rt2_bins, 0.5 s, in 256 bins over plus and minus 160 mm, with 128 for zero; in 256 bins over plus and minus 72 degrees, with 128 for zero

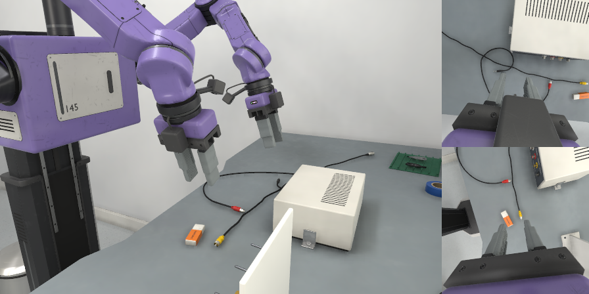R 502 -88 151, 5 31 -95, 100 -4 4, 38. L 529 208 141, 29 3 -96, -4 -100 -4, 41. Camera 799 -536 368, -47 83 -30, 87 49 -2

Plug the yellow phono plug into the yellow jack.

0 131 139 96 114 124 131 153 137 158 143 129 126 127 136
